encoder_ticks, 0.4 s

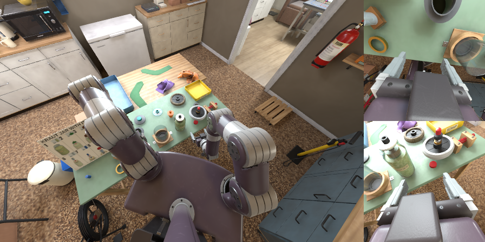R joints -30 45 64 90 0 -77 -1, 390 4 139, 73 42 -54, 51 -86 2, 94. L joints 55 24 53 109 -7 -7 -1, 195 378 148, 1 -1 -100, 74 -67 1, 94. Torso joints 938. Base. Camera 6 20 937, 48 14 -87, 27 -96 0
1703,2565,2780,3070,2050,1172,2037,94,2677,2326,2656,3286,1972,1971,2040,94,938,0,0,2048

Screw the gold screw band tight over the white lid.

1616,2721,2808,2898,2041,1000,2043,94,2932,2411,2675,3188,2038,1961,1908,94,938,0,0,2048
